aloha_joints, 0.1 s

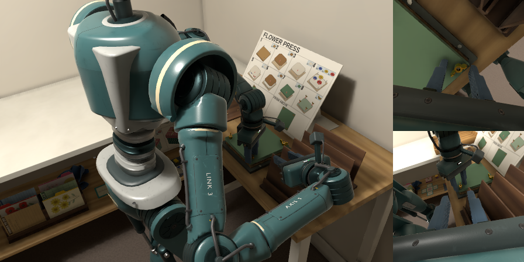R joints -39 34 33 120 -68 79 -82, 267 -278 184, 31 87 -38, 94 -33 1, 32. L joints 70 -5 -109 85 -109 72 25, 324 -102 49, -1 0 -100, -94 -33 1, 38. Torso joints 487. Base. Camera -291 -699 793, 45 66 -60, 79 -61 -9
[1.227, -0.088, -1.895, 1.484, -1.897, 1.263, 0.442, 0.35, -0.683, 0.601, 0.569, 2.088, -1.187, 1.377, -1.439, 0.29, 0.487, 0.000, 0.000, 0.000]

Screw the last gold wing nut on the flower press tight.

[1.181, -0.073, -1.845, 1.487, -1.948, 1.308, 0.950, 0.35, -0.683, 0.601, 0.569, 2.088, -1.187, 1.378, -1.440, 0.29, 0.487, 0.000, 0.000, 0.000]
